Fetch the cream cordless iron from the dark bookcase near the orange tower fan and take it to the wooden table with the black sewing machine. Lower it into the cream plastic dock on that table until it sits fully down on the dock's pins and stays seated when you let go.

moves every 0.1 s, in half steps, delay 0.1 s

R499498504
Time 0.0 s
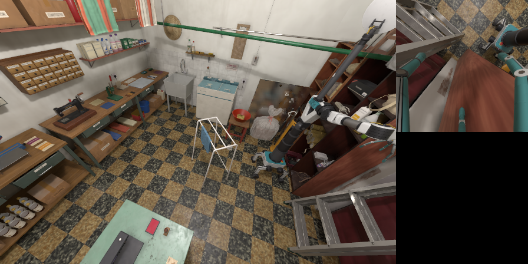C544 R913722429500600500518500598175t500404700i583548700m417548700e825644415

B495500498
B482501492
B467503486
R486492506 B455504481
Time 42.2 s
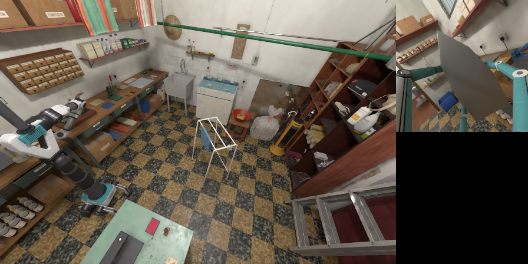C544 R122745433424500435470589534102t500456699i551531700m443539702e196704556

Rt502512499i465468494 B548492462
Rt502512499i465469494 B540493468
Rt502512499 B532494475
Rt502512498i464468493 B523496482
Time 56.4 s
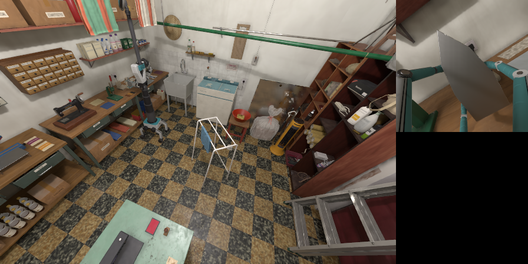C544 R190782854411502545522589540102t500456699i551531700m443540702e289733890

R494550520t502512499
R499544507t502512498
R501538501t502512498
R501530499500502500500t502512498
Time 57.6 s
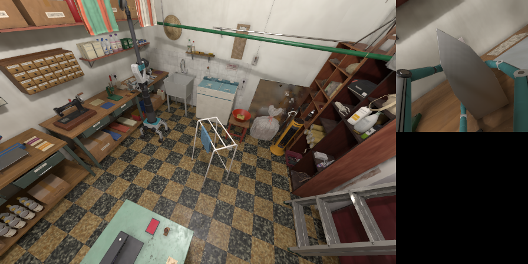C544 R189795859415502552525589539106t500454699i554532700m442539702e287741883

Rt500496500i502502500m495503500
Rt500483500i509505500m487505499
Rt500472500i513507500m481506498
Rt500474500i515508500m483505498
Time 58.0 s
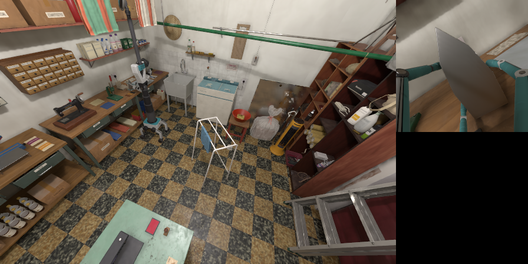C544 R189796859414502552526589539128t500440699i560536700m431544702e287741883

Rt500481500i514507499
Ri507504499m496501499
Ri501501500
Ri498499500
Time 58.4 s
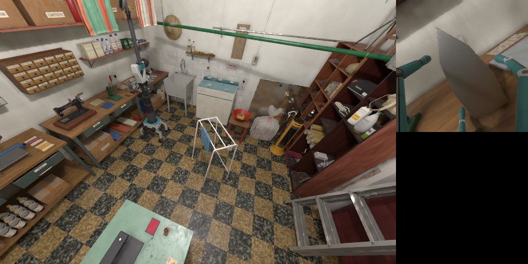C544 R189796859414502552526589539164t500415699i574543699m417548700e287741883

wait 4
R501498496m501499500
R500498494m502498500
Rm503498500
R499498496m503498500
R499496496m504498500
Rm504498499
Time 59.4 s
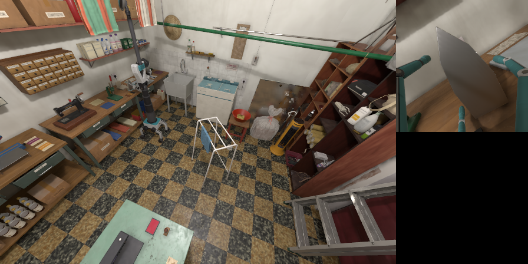C544 R189796858415502552526589539160t500415699i573543699m422545700e287741883

R500496494m503498499
R500498494m503499500
R500498494
R500498494
hold
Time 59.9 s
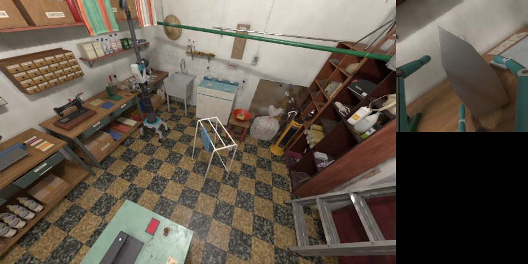C544 R189796858415502552526589539157t500415699i573543699m426543699e286742883

hold
hold
R503492497497500494500
R503484497493500487500
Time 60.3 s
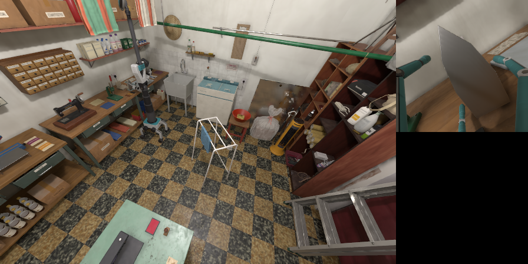C544 R189796858415502552526589539157t500415699i573543699m427543700e286742883

R506472497487500476500e510458538
R507460496482500465500
R508448494475498452500
R507438493469498443500
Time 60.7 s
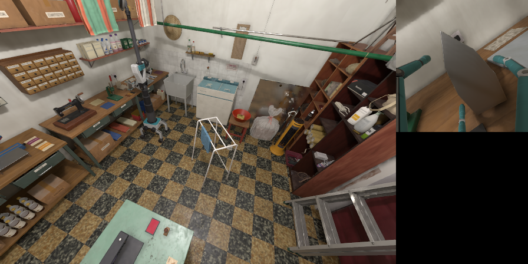C544 R189793858416518551538587532157t500415699i573543699m427543700e287737887

R504434496465500439500
R500434497462502439500
R494436503461504441500
R490438507456506442500
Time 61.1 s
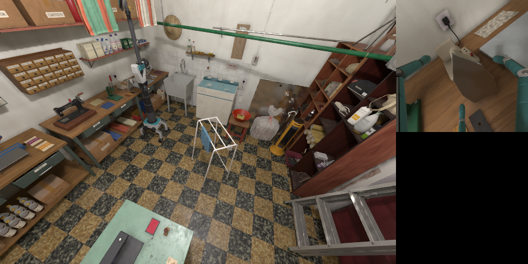C544 R190786858428554545565574516157t500415699i573543699m427543700e290724896

R487442510455508441500
R486444511453510442500t500504500i497498500m502498500
R486446511453514445500t500509500i492495500m507496500
R487450510455518449500t500513500i489493500m510494500
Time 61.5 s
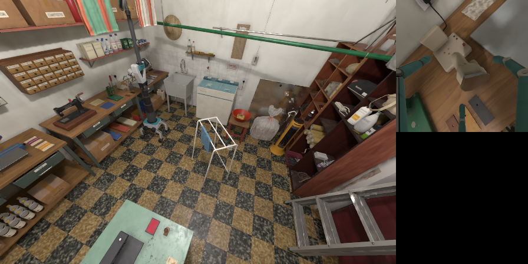C544 R189779859452582531586551497151t500418699i571541699m428541700e286712901

R490458510458526457500t500513500i489494500m510494500
R493466507462536467500t500513500i489494500m510494500
R494476506469550477500t500513500i489494500m510494500e472478500
R497484506475560486500t500513500i489493500m510494500
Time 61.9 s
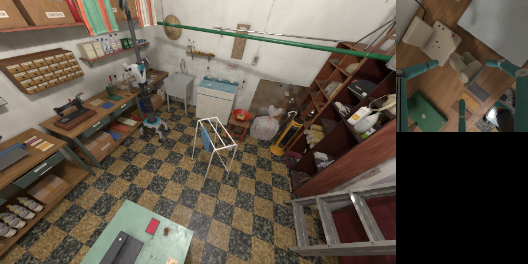C544 R188774861476596516593528474117t500436699i556533699m442533700e280704903

R499490507479566490500t500506500i491494500m510494500
R500492506482570493500t500506500i495497500m504497500
R500494506483572494500i497499500m504497500
R499494507484572496500t500504500i495497500m505497500
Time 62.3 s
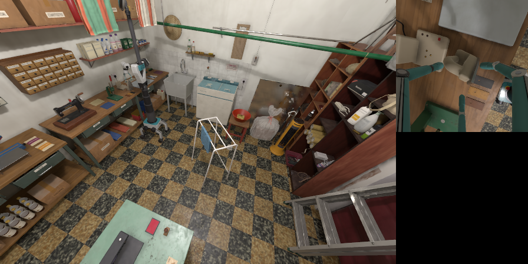C544 R189772862486598511578518440094t500447699i546526699m452527699e276703902

R500496508484572496500t500509499i487492499m513493499
R500498508484572496500t500499500i501500500m501500500
R499508507486574494500
R499516504486572494500t500495501
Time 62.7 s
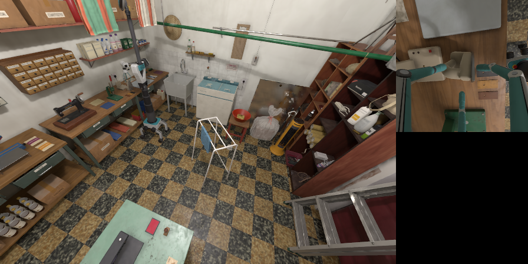C544 R189772863492599506548509413083t500451699i540523699m459524699e275703901

R499526501487566493500
R499530501490558493500
R501528499493546493500
R501522499497534494500
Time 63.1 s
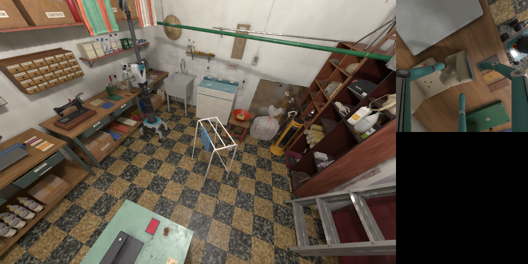C544 R189777864498600501515502401090t500448700i544525699m456526699e274706900

R501512499
hold
hold
hold
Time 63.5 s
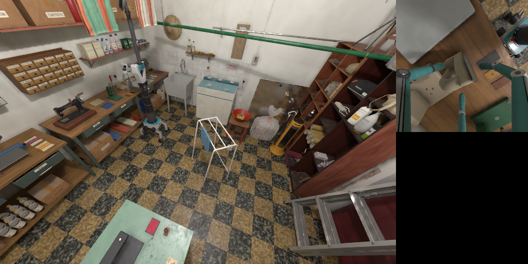C544 R189779864500600501503501400090t500448700i545525699m456526699e273707899

hold
R500500497t500505500i495498500m504498500
R500504497
R501510496499502501500t500505500i496498500m504497500
R501516496t500505500i496497500m504497500
R501520496t500505500i496497500m504497500
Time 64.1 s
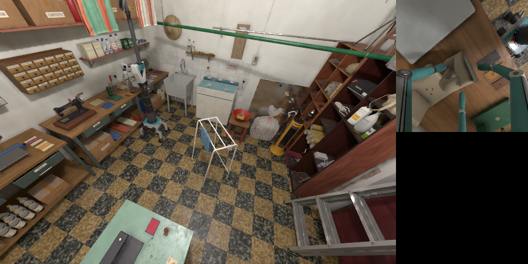C544 R188780864500600501503501400080t500453700i540523699m459523699e273708899

R501520496500502500500t500505500i496497500m504498500
R501516496500502500500t500505500i496498500m505498500
R500512497t500505500i496498500m505498500
R500506497500502500500t500505500i496498500m504498500
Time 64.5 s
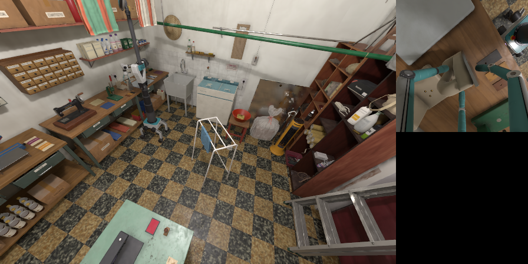C544 R188783863500600500502500400068t500460700i535520699m465520700e273709899

Rt500506500i496498500m504497500
Rt500506500i496498500m504497500
R503498497t500506500i496498500m504497500
Rt500506500i500500501m505498500
